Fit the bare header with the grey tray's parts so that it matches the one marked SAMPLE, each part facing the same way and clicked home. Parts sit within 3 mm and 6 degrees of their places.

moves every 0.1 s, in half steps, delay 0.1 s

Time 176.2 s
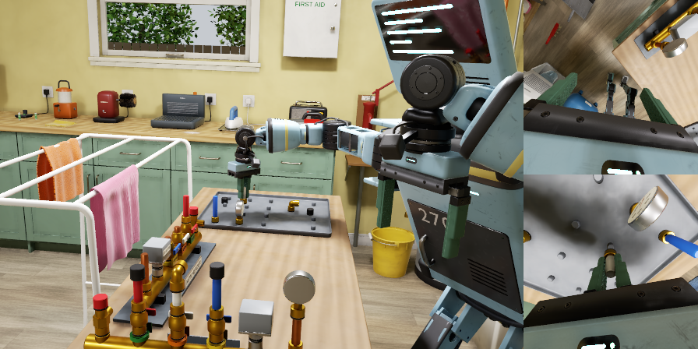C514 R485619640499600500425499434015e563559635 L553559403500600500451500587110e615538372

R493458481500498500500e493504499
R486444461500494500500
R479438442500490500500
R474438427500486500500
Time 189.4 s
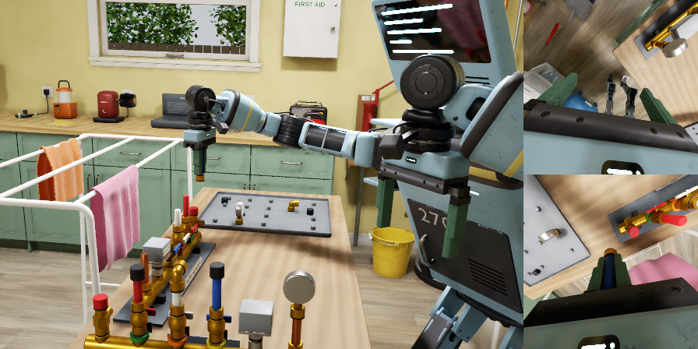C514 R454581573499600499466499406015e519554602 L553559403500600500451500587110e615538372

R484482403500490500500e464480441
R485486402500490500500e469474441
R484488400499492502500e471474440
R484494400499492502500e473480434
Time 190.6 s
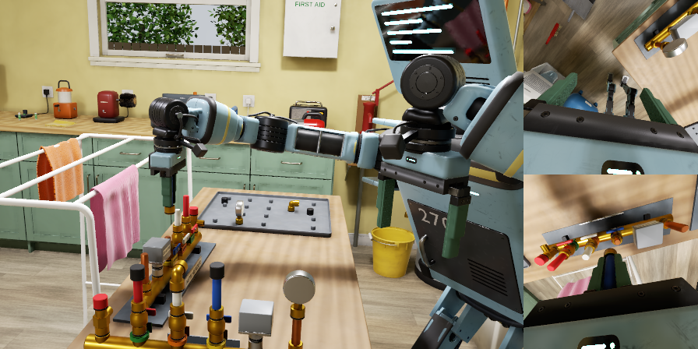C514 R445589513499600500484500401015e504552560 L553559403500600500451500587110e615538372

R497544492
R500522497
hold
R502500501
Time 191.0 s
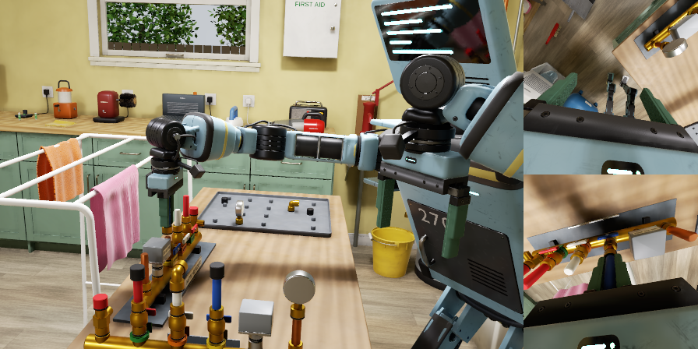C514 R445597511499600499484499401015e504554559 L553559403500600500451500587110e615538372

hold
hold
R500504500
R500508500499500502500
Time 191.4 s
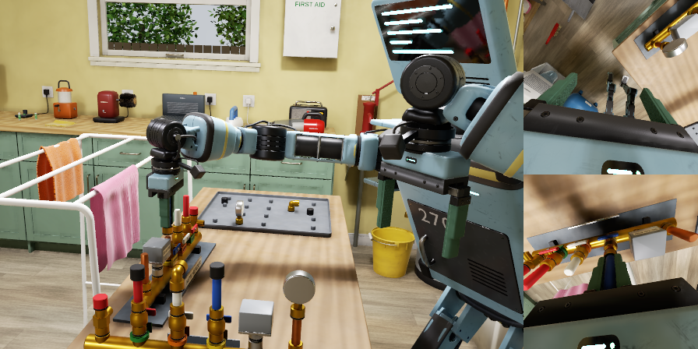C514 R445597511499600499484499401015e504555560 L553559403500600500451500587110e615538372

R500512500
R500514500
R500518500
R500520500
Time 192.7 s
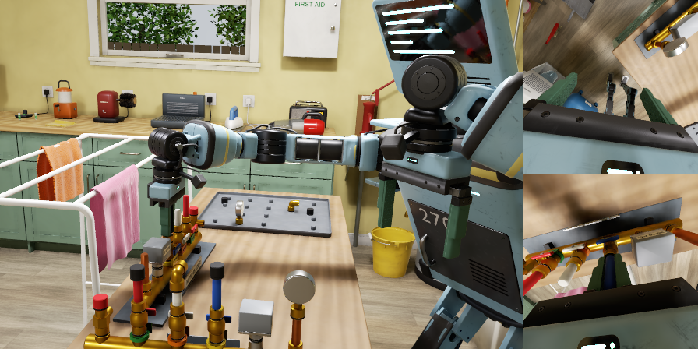C514 R445603511499600499484499401015e504557561 L553559403500600500451500587110e615538372

R498498499
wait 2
R498496499
R500494500
hold
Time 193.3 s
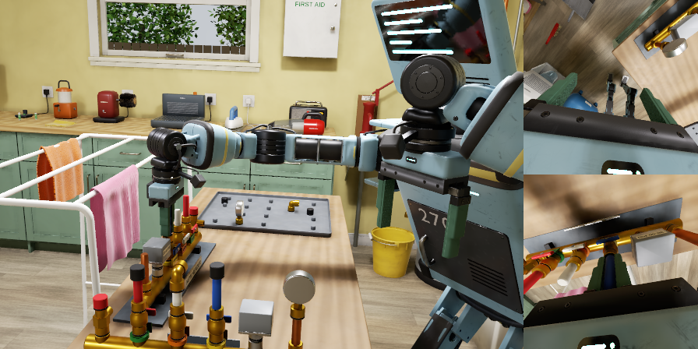C514 R445603511499600499484499401015e504557561 L553559403500600500451500587110e615538372

hold
hold
R500498500500500500500
hold
hold
hold
R500500500
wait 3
R500500500500500500511
hold
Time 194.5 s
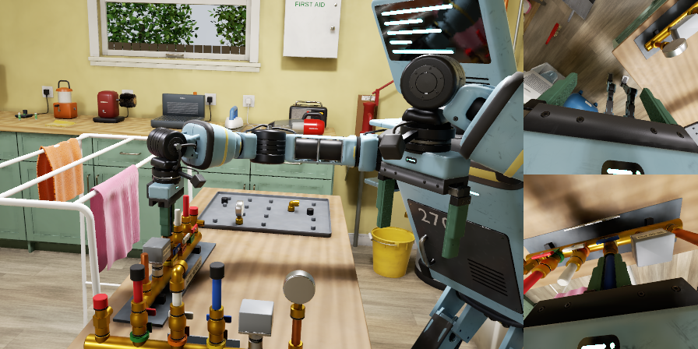C514 R445603511499600499484499401015e504557561 L553559403500600500451500587110e615538372

hold
hold
R500496500
R500480500
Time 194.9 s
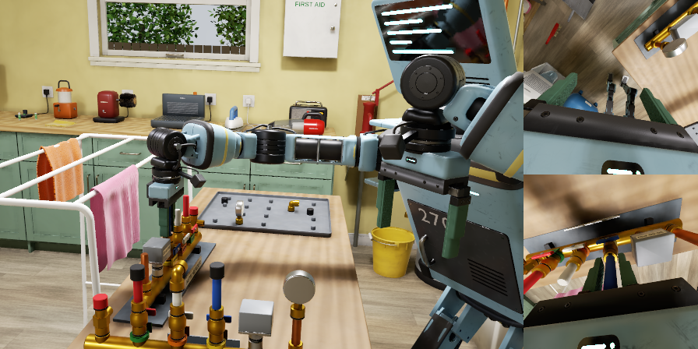C514 R445602511499600499484499401026e504557561 L553559403500600500451500587110e615538372

R500462500
R500444500
R500430497
R500428497
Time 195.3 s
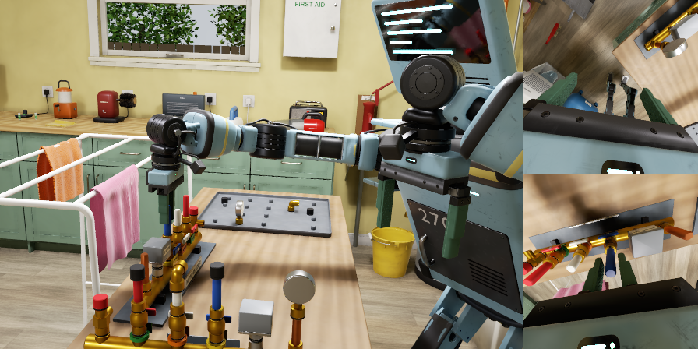C514 R445591511499600499484499401026e504552559 L553559403500600500451500587110e615538372

R500436500
R499450502
R500464500
R501482498
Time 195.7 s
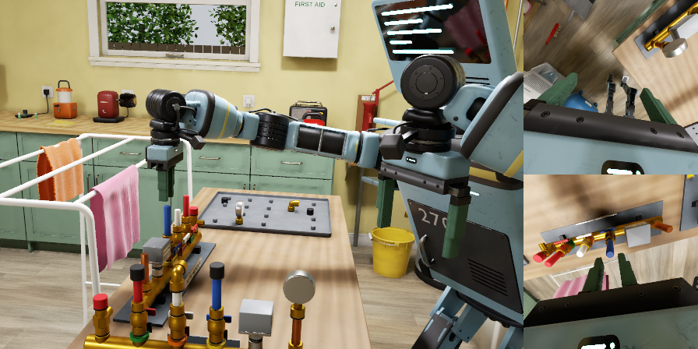C514 R445579511499600499485499401026e505546556 L553559403500600500451500587110e615538372

R500494500
hold
hold
B500501500
B503504500
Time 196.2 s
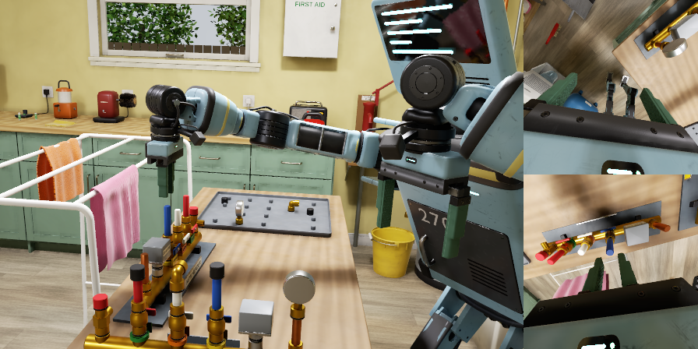C514 R445578510499600499484499401026e505545555 L553559403500600500451500587110e615538372

B508511500
B513518501
B517524501
B520529501
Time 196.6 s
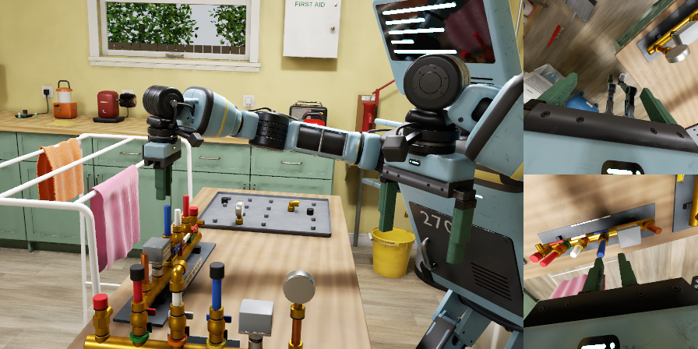C514 R444578501499600499485499401026e504545546 L553559394500600500451500587110e615538363

B522532501
B522532501
B521531501
B520528501
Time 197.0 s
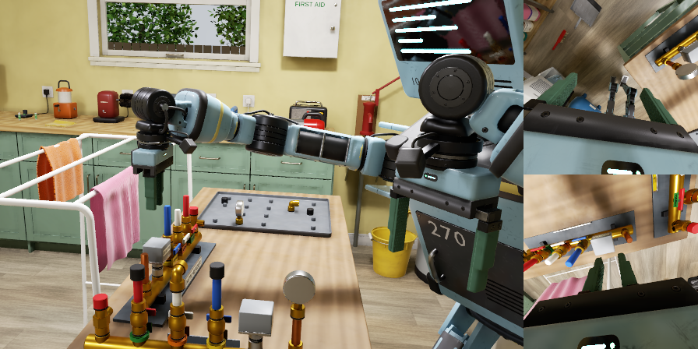C514 R442579483499600499485499401026e502545529 L552559377500600500450500587110e614538346

B517524500
B513519500
B508512500
hold
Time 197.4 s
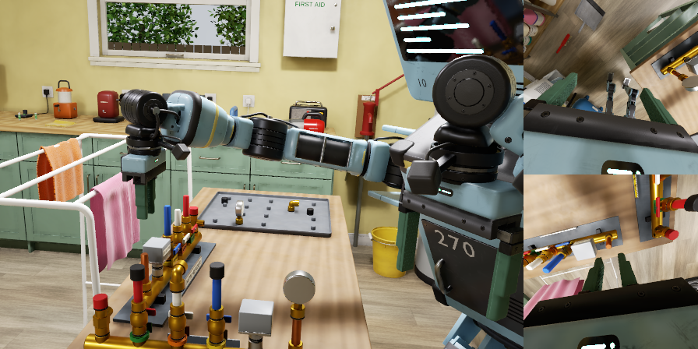C514 R441578472499600499485499401026e501545518 L551559366500600501450499587110e613538335

hold
hold
hold
hold
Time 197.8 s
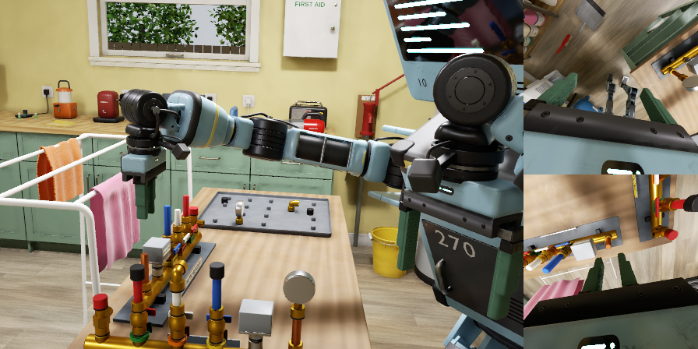C514 R442578474499600499485499401026e501545518 L551559367500600500450500587110e613538336

hold
hold
hold
R508506518500508500500
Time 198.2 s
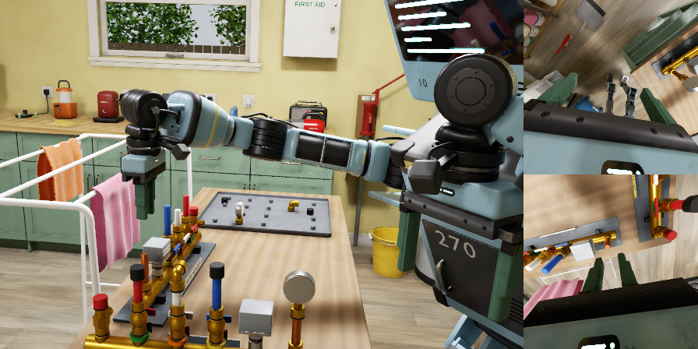C514 R442578473499600499485499401026e501545518 L551559366500600500450500587110e613538335

R518512537500518500513
R526512555500526500500
R533510566500532500500
R534510573498536499500
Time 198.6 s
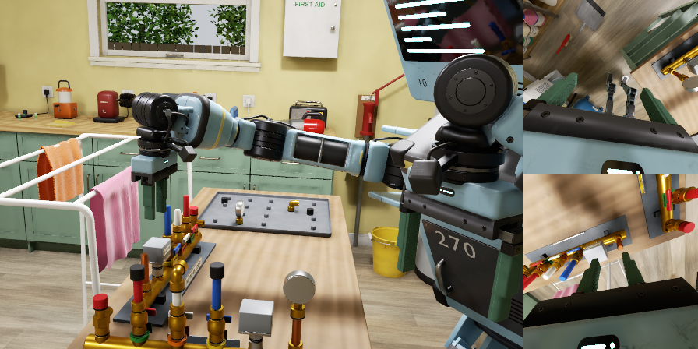C514 R447581484498600500467499406039e503549534 L551559366500600500450500587110e613538335

R536510574498536499500
R536510574500536500500
R536508574501536498500
R534508573500534497500
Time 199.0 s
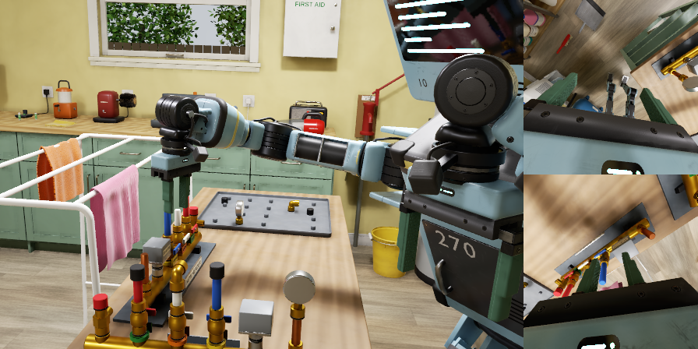C514 R455583501498600500442499419039e508552553 L551559366500600500450500587110e613538335

R536508571498534499500
R536508574500536500500
R536508574501536498500
R536508574500536497500
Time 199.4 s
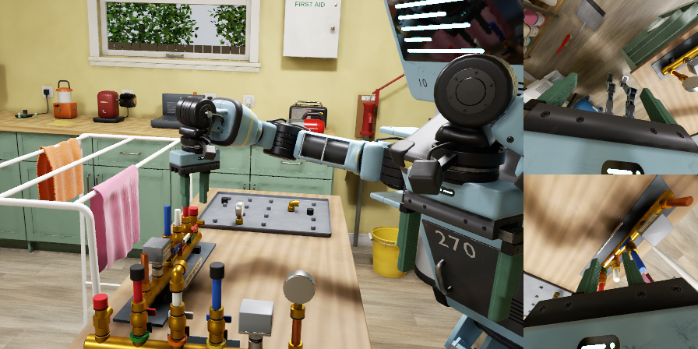C514 R463585517499600500422499437039e517554568 L551559366500600500450500587110e613538335

R534508573498536499500
R534508573500534500500
R536508574501534498500
R536508574500536500500
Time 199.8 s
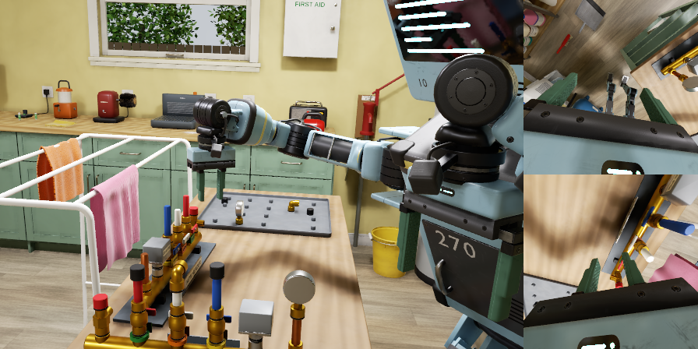C514 R470587534499600500408499461039e528556580 L551559366500600500450500587110e613538335

R537508573500536500500
R537510573498536499500
R534510573498536499500
R534508573501534498500
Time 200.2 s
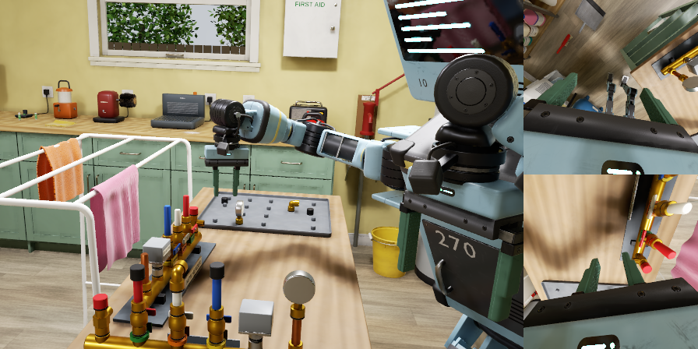C514 R478589550499600499401499488039e542556590 L551559366500600500450500587110e613538335

R534508573501534498500e557504532
R536510574500536500500e560508529
R536510574500536500500e558506525
R536512574500536500500e558506522
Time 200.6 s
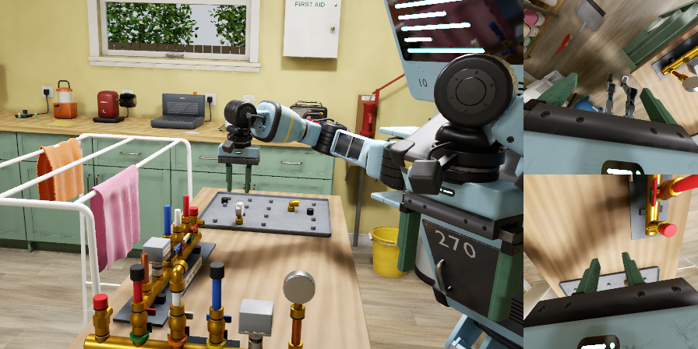C514 R486591566499600500401499515039e555557596 L551559366500600500450500587110e613538335

R534512573500536500500e556494518
R534510573500534500500e556484515
R536510574501534498500e560480513
R536510574500536500500e557480511
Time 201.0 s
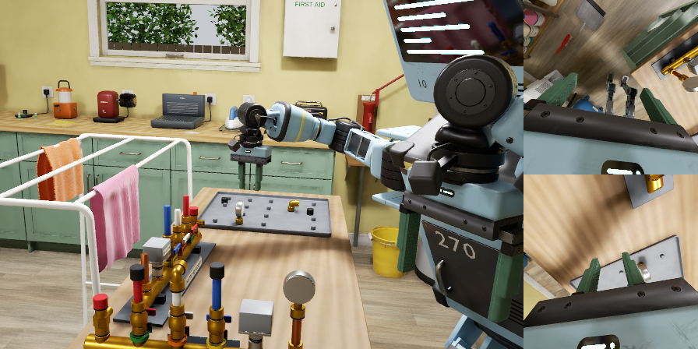C514 R494593583500600500409500541039e568554600 L551559366500600500450500587110e613538335

R536512574500536500500
R536514574500536500500
R534514573500536500500
R537512573501534498500
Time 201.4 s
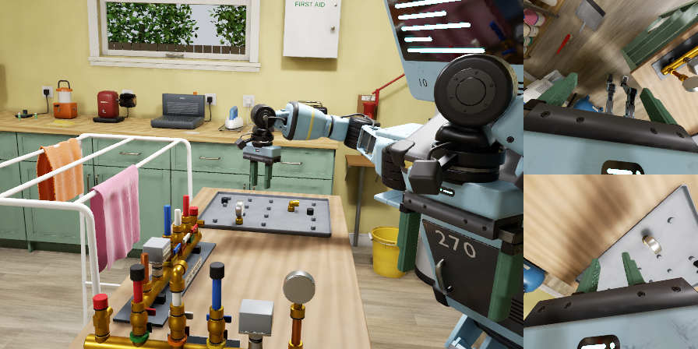C514 R502596599500600499424500565039e579552601 L551559366500600500450500587110e613538335

R536514574501534498500e534500501
R536516574500536500500e531506501
R534516573500536500500e530504500
R534516573502536501500e524502500
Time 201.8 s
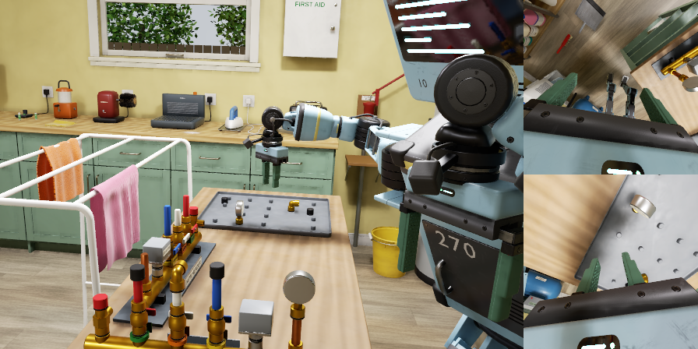C514 R510599616500600499444501583039e585552601 L551559366500600500450500587110e613538335

R536518571500534500500e516504500
R537520573500536500500e513506501
R536522574502536501500e510506501
R536524574503536500500e504508501
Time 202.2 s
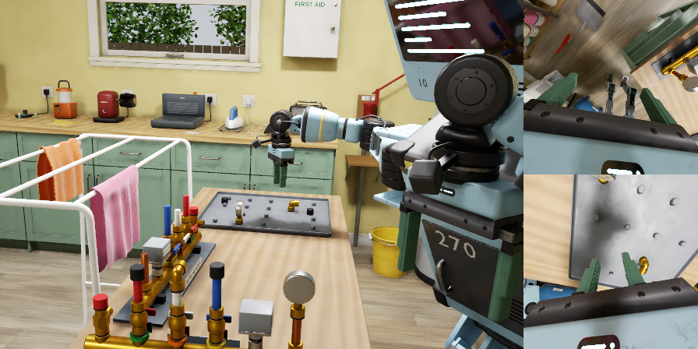C514 R518604632499600499469501595039e589554601 L551559366500600500450500587110e613538335

R536526574501534498500
R534530573500534500500
R533536572502536501500
R531544565502532501500
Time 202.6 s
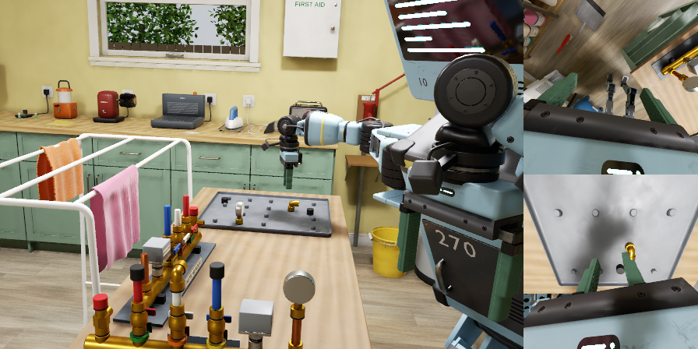C514 R525611648499600499496501600039e587556602 L551559366500600500450500587110e613538335

R528548556501526498500
R518544537501518498500
R508538518502510501500
R502522507
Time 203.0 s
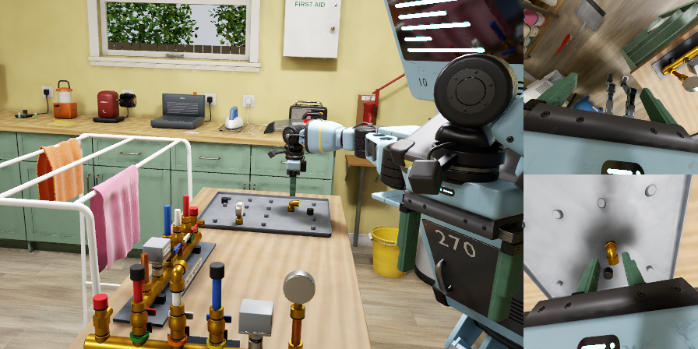C514 R530621657499600499511501599039e583559602 L551559366500600500450500587110e613538335

R500506503
hold
hold
R497514497e496512502
R494530495e493522502
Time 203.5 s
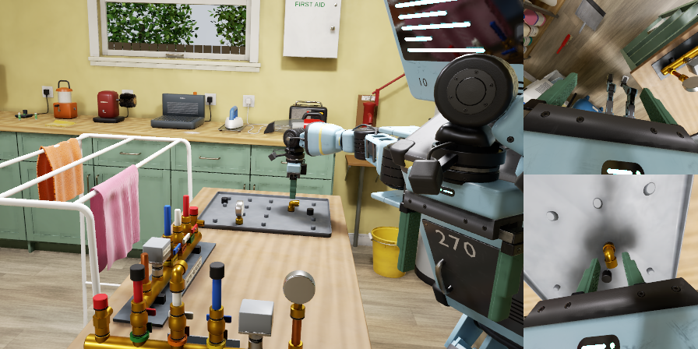C514 R530622657499600500511500599039e583561602 L551559366500600500450500587110e613538335

R495542496
R498546499
R498540499
R498530499
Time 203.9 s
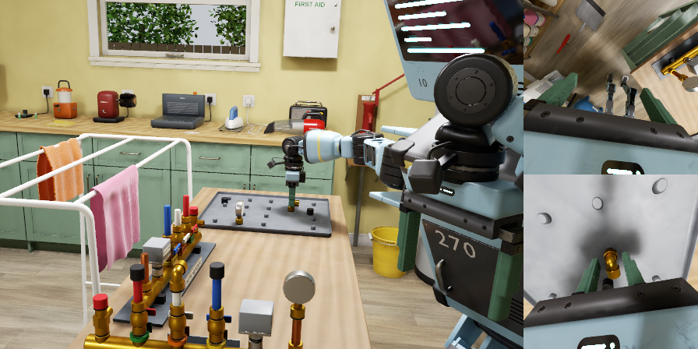C514 R529631657499600500511500599039e582565601 L551559366500600500450500587110e613538335

R500518500
R500508500
hold
hold
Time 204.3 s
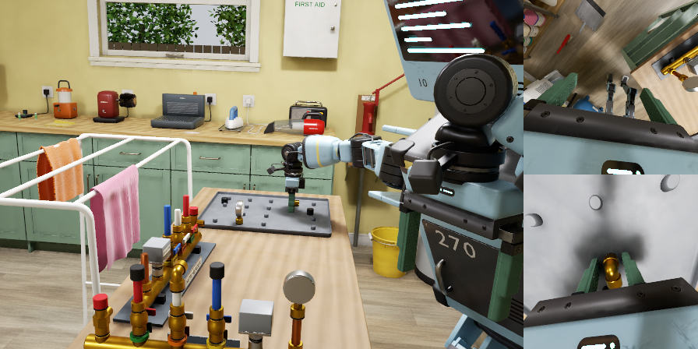C514 R529635657499600500511500599039e581566601 L551559366500600500450500587110e613538335

R500500500498502499473
hold
R500500500500500500500
hold
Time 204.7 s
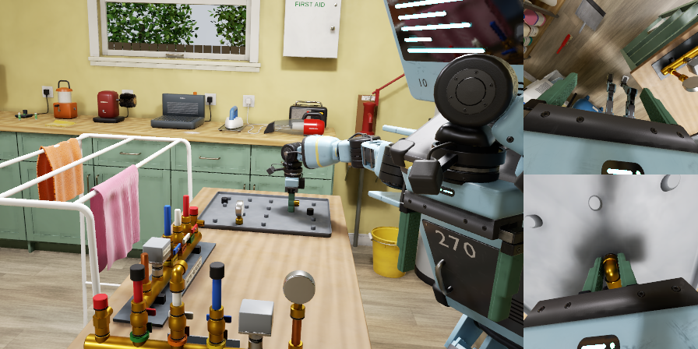C514 R529635657500600499512501599025e581566601 L551559366500600500450500587110e613538335

R500498500
R500490500
R500476500
R500462500
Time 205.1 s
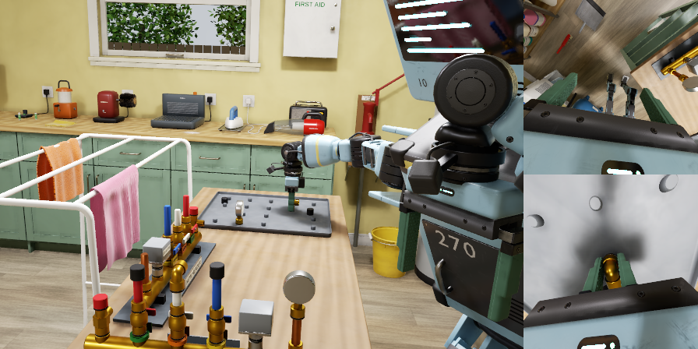C514 R529632657499600499512501599025e581565601 L551559366500600500450500587110e613538335

R500454500
R500460500
R500472500
R500484500
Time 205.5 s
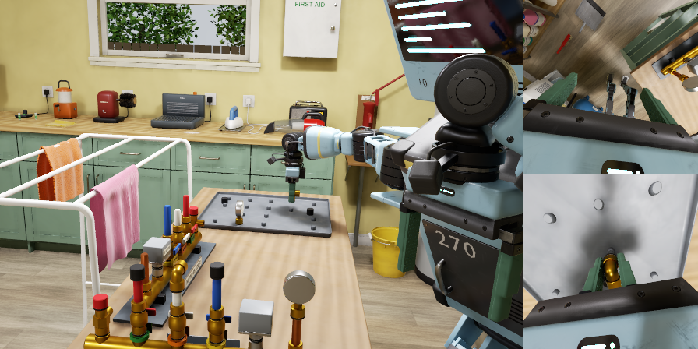C514 R529624657499600499512501599025e582561602 L551559366500600500450500587110e613538335

hold
hold
hold
R495482493e507498498
R487462481e511488499
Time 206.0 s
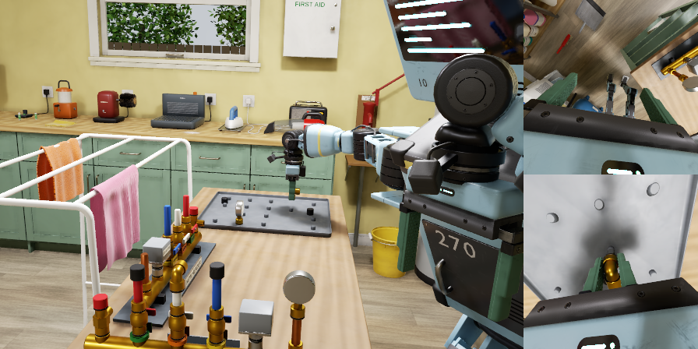C514 R529623656500600499512501599025e583560602 L551559366500600500450500587110e613538335

R476450463e514482499
R467446444
R457448430
R451450425
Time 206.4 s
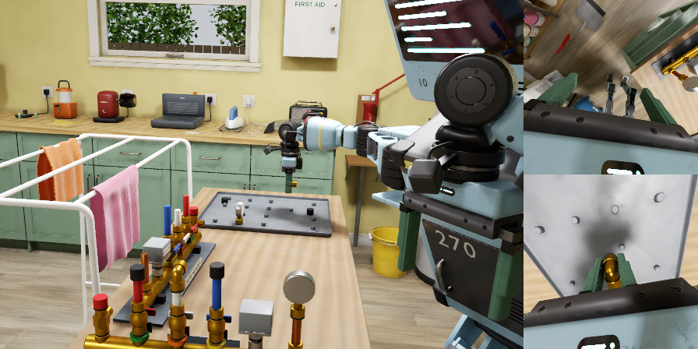C514 R523612647500600500512500599025e586555602 L551559366500600500450500587110e613538335

R448454423500502500500e493486499
R448458420e487492499
R449462418e479492500
R449464418e474492499
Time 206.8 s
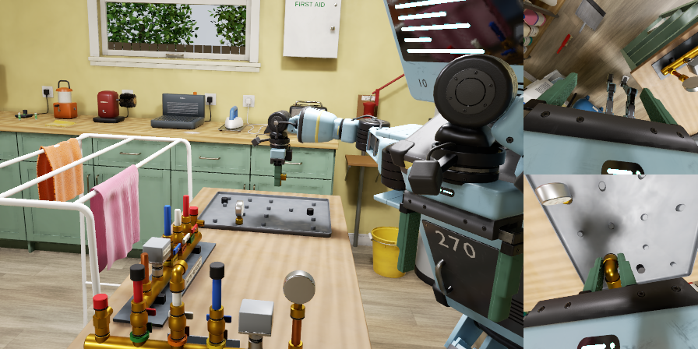C514 R512602629500600500512500599025e583553601 L551559366500600500450500587110e613538335

R447464418e467490498
R447466418e460492497
R447468418498502499500e453500496
R448470417
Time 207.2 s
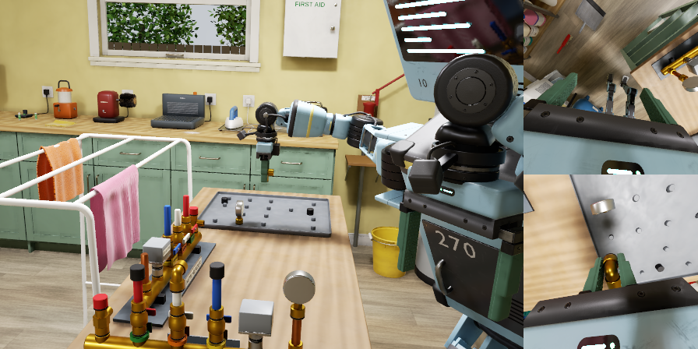C514 R500594611500600500513500599025e574551601 L551559366500600500450500587110e613538335

R446472416
R446474416e447486488
R446474416
R446476416
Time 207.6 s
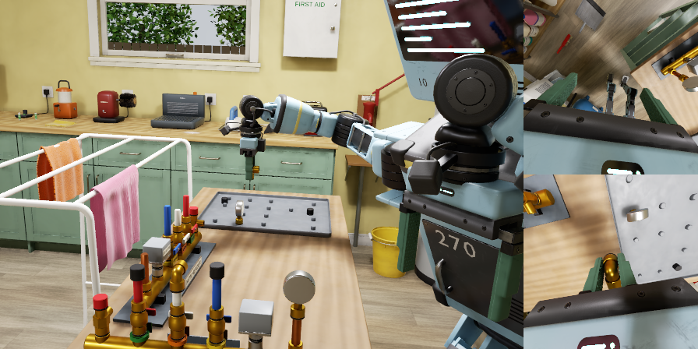C514 R488588592501600499513500599025e562549598 L551559366500600500450500587110e613538335

R446476416
R446478416500502500500
R445482414
R445484414
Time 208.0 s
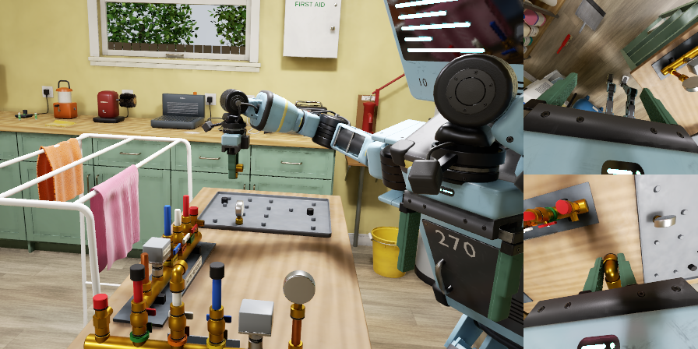C514 R477583573501600499514501599025e545553592 L551559366500600500450500587110e613538335

R445486414
R445488414
R445492411e427514441
R445496411e434506439
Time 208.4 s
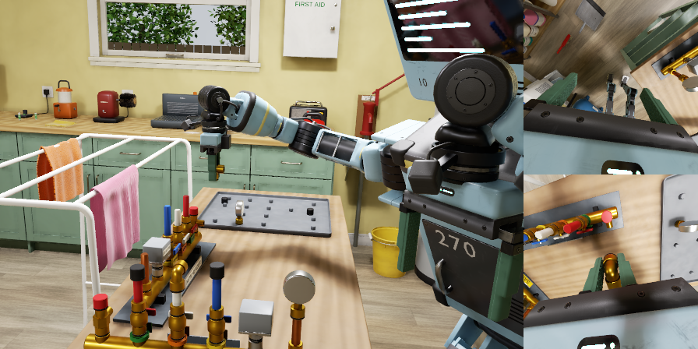C514 R464580554501600499514501599025e527557580 L551559366500600500450500587110e613538335

R445502414502502501500e439500436
R446510416
R453522424
R461536439
